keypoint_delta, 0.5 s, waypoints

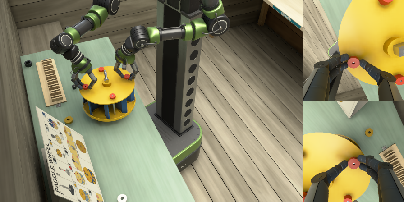R -309 1037 1122, -1 100 -1, -98 0 19, 23, tips 0 -21 145, 12 18 146, -12 20 147. L -122 1039 1192, 1 100 1, -99 1 10, 24, tips 0 22 146, 12 -19 147, -12 -19 147. Base. Camera 1230, 0 71 70, 100 1 0

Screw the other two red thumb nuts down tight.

R500501499476500495525500509t500517494i500487496m500487495 L501501502521499509473501490t500490497i500506497m500507498 B500500500
